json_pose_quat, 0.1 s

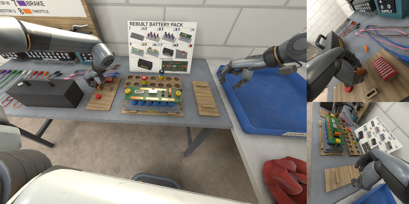R 527 -246 174, 0 0 -100, 63 78 0, 32, tips 16 22 123, 26 71 124, 6 71 124, -13 41 67. L 555 400 42, 0 0 -100, 5 -100 0, 22, tips 16 -27 123, 25 -66 125, 6 -66 125, -13 -40 67. Base. Head 9 52. Camera 125 12 496, 61 10 -78, 16 -99 0
{"right": {"position": [0.527, -0.246, 0.174], "rotation": [0.001, 0.332, 0.943, -0.002], "gripper": 0.032, "thumb": [0.016, 0.022, 0.123], "index": [0.026, 0.071, 0.124], "middle": [0.006, 0.071, 0.124], "ring": [-0.013, 0.041, 0.067]}, "left": {"position": [0.555, 0.400, 0.042], "rotation": [0.002, 1.000, 0.023, -0.002], "gripper": 0.022, "thumb": [0.016, -0.027, 0.123], "index": [0.025, -0.066, 0.125], "middle": [0.006, -0.066, 0.125], "ring": [-0.013, -0.040, 0.067]}, "base": [0.000, 0.000, 0.000], "head": [0.158, 0.901]}

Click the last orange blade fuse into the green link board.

{"right": {"gripper": 0.033, "thumb": [0.017, 0.022, 0.123], "ring": [-0.013, 0.041, 0.066]}, "left": {"gripper": 0.019, "thumb": [0.016, -0.029, 0.123], "index": [0.025, -0.062, 0.125], "middle": [0.006, -0.063, 0.125], "ring": [-0.013, -0.040, 0.066]}}
